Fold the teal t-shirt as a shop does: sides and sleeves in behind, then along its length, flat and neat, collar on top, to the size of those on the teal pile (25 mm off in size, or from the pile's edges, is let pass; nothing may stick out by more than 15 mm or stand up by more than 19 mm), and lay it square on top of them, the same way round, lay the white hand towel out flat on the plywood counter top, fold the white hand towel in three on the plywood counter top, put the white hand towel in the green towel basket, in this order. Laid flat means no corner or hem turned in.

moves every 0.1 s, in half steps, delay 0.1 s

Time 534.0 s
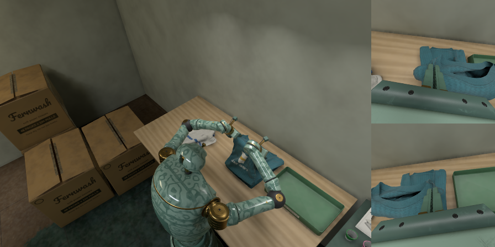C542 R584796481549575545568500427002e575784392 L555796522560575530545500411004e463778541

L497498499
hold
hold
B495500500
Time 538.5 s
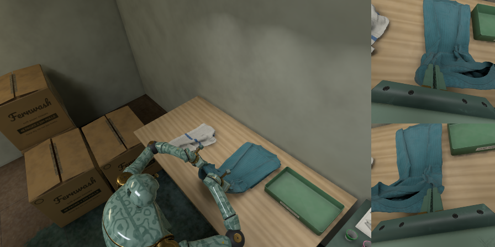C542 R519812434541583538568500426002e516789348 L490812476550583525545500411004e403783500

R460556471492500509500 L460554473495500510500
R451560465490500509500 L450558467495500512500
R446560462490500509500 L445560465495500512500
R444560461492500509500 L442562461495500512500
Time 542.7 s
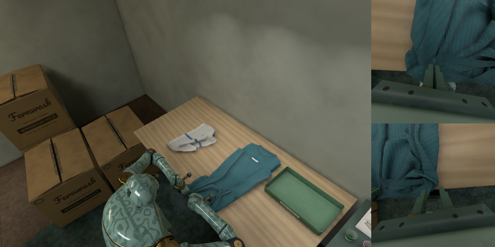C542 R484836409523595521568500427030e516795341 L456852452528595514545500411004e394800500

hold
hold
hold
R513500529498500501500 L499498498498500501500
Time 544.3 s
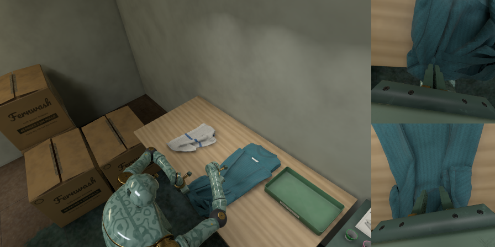C542 R508842457512599511568499427030e498796379 L454848451524596511545500411004e396797500

R513524523500500500500 L489496491497500505500
R512530519 L488496489497500505500
R511532515500500500500 L486496490497500505500
R508534512 L486496490497500505500
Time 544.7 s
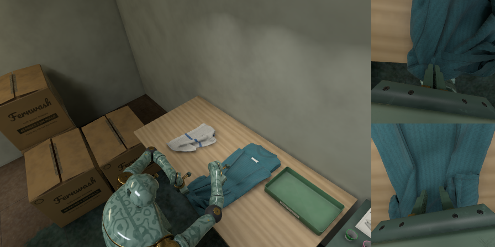C542 R511848461511599510568499427030e492796385 L452847449520598510545500411004e396795500

R507532508500500500500 L486496488497500505500
R504532507 L486498488497500505500
R503530503500500500500 L486498490497500505500
R501528502 L487498491
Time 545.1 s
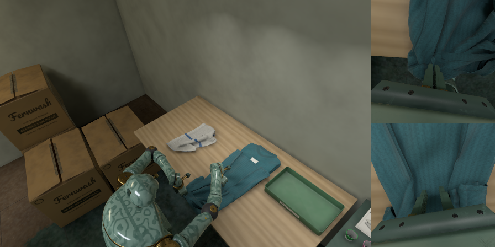C542 R512856463511599509568499427030e488797388 L449847447517598508545500411004e397795500

R501522502500500500500 L489498491499502503500
R498512501
L497500497501500502500
L499500498
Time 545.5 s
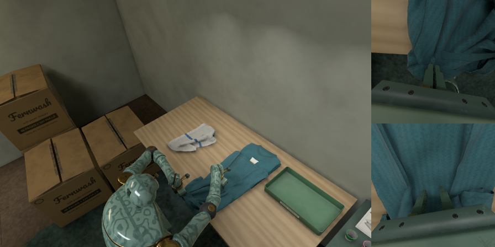C542 R512859463511599509568499427030e487798389 L447847445515599507545500411004e398794500

hold
hold
hold
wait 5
R500502500 L501508502
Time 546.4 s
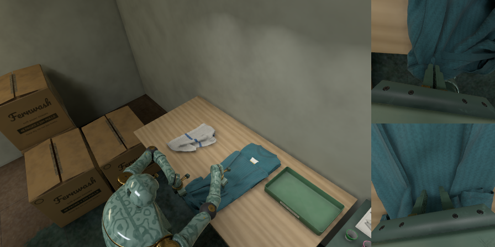C542 R512859463511599509568499427030e487798389 L448847445515599508545500411004e398794500

R502504499501500502500 L503516501499500498500
hold
L500502500
hold
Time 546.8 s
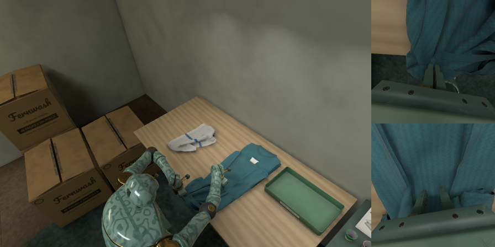C542 R513859463510599509568500427030e486798389 L448849446516598507545500411004e397796500

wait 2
L500500500502500499526
hold
R499504498 L499500498
hold
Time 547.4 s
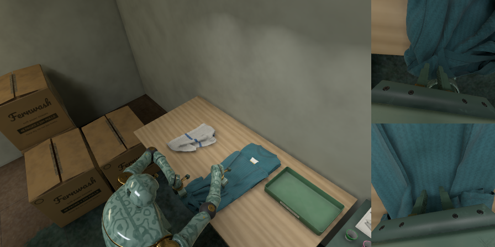C542 R513859463510599509568500427030e486798389 L448849446516598508545500411030e397796500

hold
L500498500500498500500
L500492500
L501484502
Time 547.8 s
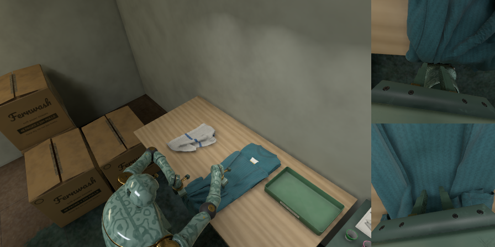C542 R513859463510599509568500427030e486798389 L448849446516598508546500411030e397796500

L503476510
L506468519501500497500
L509460529e485478511
L511454536
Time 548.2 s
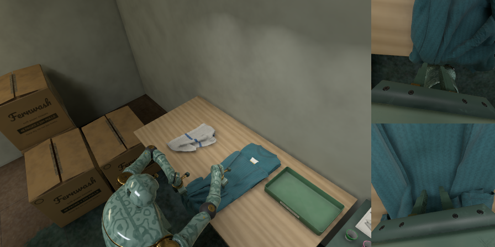C542 R513859463510599510568500427030e486798389 L449843449517598509545500411030e395791502

L513450542502500499500
L514450544501500497500
L512454540
L511460534
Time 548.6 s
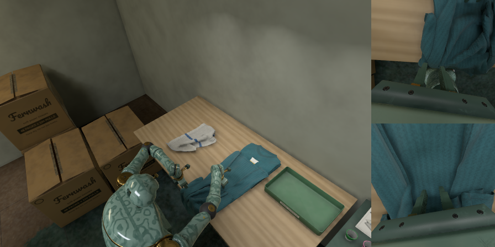C542 R513859463510599510568500427030e486798389 L452832458518598509545500411030e391784504

L507476521502500499500
hold
hold
hold
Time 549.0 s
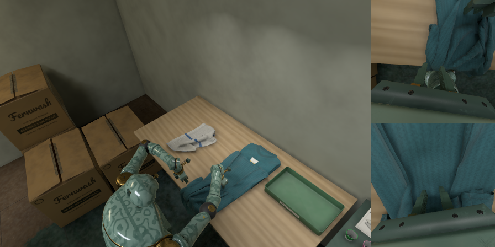C542 R513859463510599510568500427030e486798389 L453828461519598510545500411030e390782505

hold
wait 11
L514496519
L531494539
L544492553499500503500
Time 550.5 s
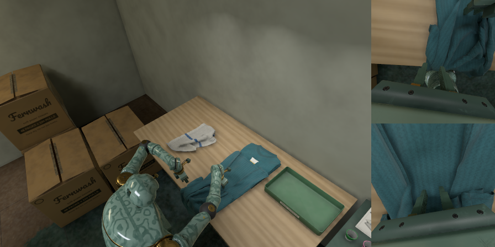C542 R513859463510599510568500427030e486798389 L455828464518598510545500411030e390783505

L553490563
L557488570
L560488573500500500500
L558488572499500503500
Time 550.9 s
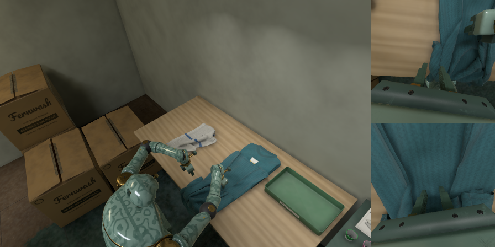C542 R513859463510599510568500427030e486798389 L467826479517598509545500411030e394783504

L554490567
L547490559
L537492545
L520494525
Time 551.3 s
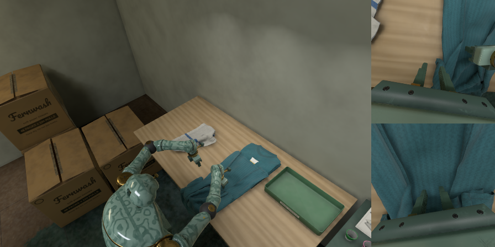C542 R513859463510599509568500427030e486798389 L478824492515599508545500411030e400783502

L507498508
L503498501500500500500
hold
hold
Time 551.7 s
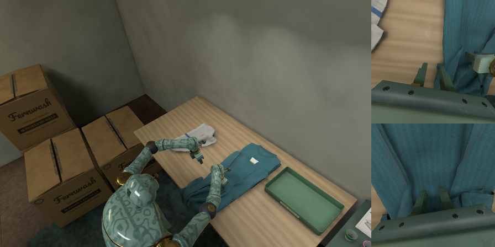C542 R513859463510599509568500427030e486798389 L480823495515599507545500411030e401783501

hold
R499502498
R497502497 B502500500
R494504494 B503500500
R492504494 B504500500
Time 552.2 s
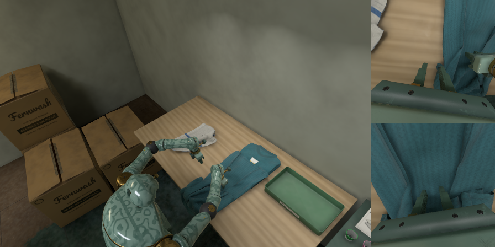C542 R513859463510599510568500427030e488799388 L480823495515599508545500411030e402783502

R489502493 B506500500
R489504491 B507500500
R486504490 B508500500
R484502488 B509500500
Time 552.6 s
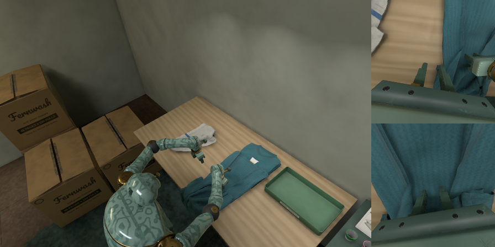C542 R513859463510599510568500427030e492801387 L482823496515599508545500411030e404783503

R483502486 B510500500
R481502485 B511500500
R478502484 B512500500
R478502484 B513500500
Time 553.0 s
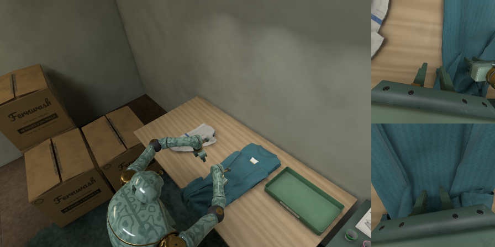C542 R513859463510599510568500427030e499804386 L486823499515599508545500411030e408783506

R478502484 B514500500
R476502482 B514500500
R475502480 B514500500
R473502481 B515500500
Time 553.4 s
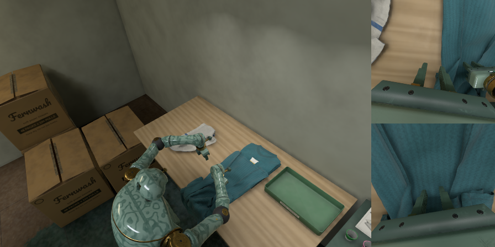C542 R513859463510599510568500427030e506807386 L491823502515599508545500411030e413783510

R473502481 B516500499
R473502481 B516500499
R473502479 B517500500
R473502479 B517500500
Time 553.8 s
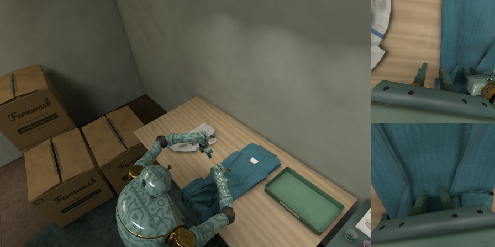C542 R513859463510599510568500426030e514809386 L497823506515599508545500411030e419783514

R473502479 B517500500
R473502479 B516500500
R473502479 B516500500
R471502480 B516500500
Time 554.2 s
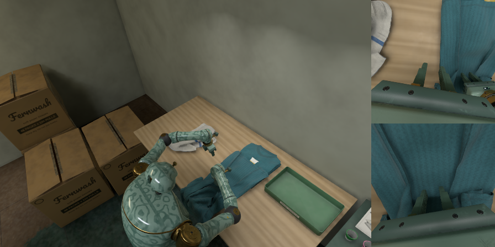C542 R513859463510599510568500426030e521810387 L503823511515599507545500411030e425783518

R473502481 B516500500
R473502481 B516500500
R473502481 B515500500
R476500482 B514500500
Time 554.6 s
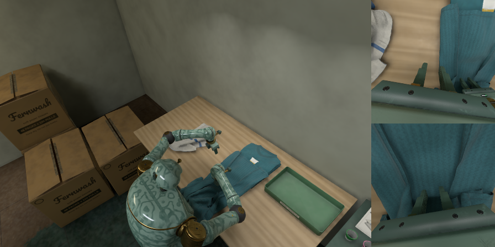C542 R513859463510599510568500426030e528811389 L509823515515599508545500411030e431783522

R478500484 B514500500
R478502484 B513500500
R481502485 B512500500
R481500487 B511500500
